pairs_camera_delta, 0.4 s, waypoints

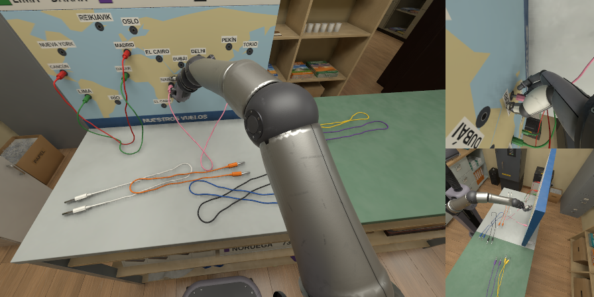R -171 -220 604, -69 -50 52, 0 72 70, 19, tips 12 19 104, 12 66 104, 5 37 62, -8 34 55. Base. Head -6 49. Camera 490, 0 -66 -75

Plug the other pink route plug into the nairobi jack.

position x=-3 y=+26 z=-15 rotation rx=+0.0 ry=+0.0 rz=+0.1 grip=-3 thumb thumb_x=+2 thumb_y=-1 thumb_z=+0 index index_x=+1 index_y=-6 index_z=+1 middle middle_x=+0 middle_y=+0 middle_z=+0 ring ring_x=+0 ring_y=+0 ring_z=+0 | base forward=+0 left=+0 turn_left=+0.0
